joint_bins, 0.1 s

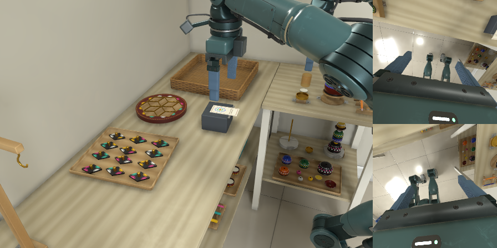R joints 141 52 -111 114 -54 98 -122, 354 -219 365, 0 0 -100, 0 -100 0, 110. L joints 136 18 -124 62 -45 98 -145, 516 152 426, 0 0 -100, 0 -100 0, 110. Torso joints 351. Base. Camera 305 762 749, 38 -74 -56, -90 -43 -4

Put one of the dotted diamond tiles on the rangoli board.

128 128 128 128 128 128 128 255 128 128 128 128 128 128 128 255 128 129 126 131
